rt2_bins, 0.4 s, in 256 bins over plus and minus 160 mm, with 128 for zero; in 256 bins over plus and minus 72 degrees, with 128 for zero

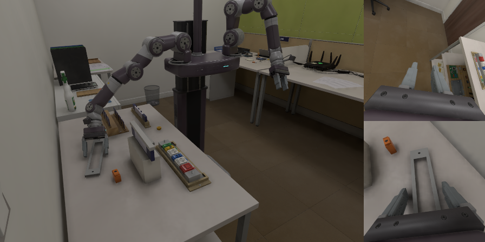R 246 -734 19, 69 -19 -70, -26 -96 0, 84. L 434 229 230, 64 -31 -71, -20 -95 24, 35. Base. Camera 1192 -774 606, -79 41 -45, 47 88 -2

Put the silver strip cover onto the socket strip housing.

0 128 128 128 128 128 128 165 128 128 128 128 128 128 160 128 128 128
